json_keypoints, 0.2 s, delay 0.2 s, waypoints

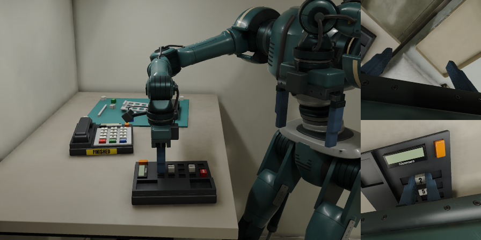R 501 -56 44, 0 0 -100, -48 -88 0, 19. L 398 309 238, 0 0 -100, 0 100 0, 110. Base. Camera 980 801 497, -50 -80 -32, -85 53 1
{"right": {"points": [500.7, -56.2, 163.7, 509.9, -38.5, 43.8, 491.2, -72.9, 43.7]}, "left": {"points": [397.8, 309.5, 357.8, 397.8, 374.5, 237.8, 397.8, 244.5, 237.8]}, "base": [0.0, 0.0, 0.000]}

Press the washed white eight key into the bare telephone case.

{"right": {"points": [500.8, -56.3, 165.7, 511.0, -36.6, 45.8, 490.1, -74.9, 45.6]}, "left": {"points": [397.4, 309.3, 357.6, 397.4, 374.3, 237.6, 397.4, 244.3, 237.6]}, "base": [-0.3, -0.2, 0.000]}
